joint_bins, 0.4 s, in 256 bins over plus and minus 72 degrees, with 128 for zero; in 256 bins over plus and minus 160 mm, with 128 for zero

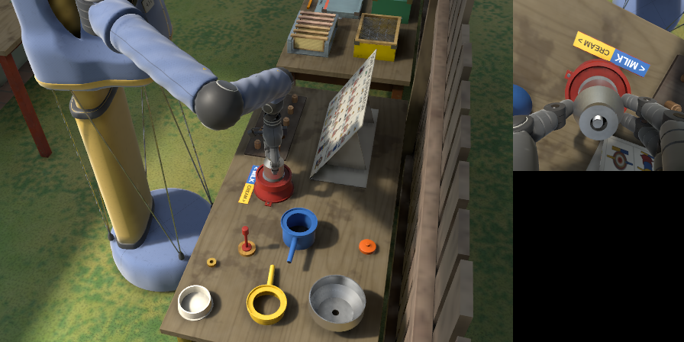R joints 87 48 -118 120 -64 -16 59, 574 -260 134, 0 0 -100, -17 98 0, 65, tips 0 -46 176, 15 41 178, -15 43 178. Torso joints 881. Base. Camera 698 -1681 1507, -9 70 -71, 100 9 -4

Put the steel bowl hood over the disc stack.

128 128 128 128 129 127 128 85 128 128 128 128 128 128 128 128 128 128 128 128 128
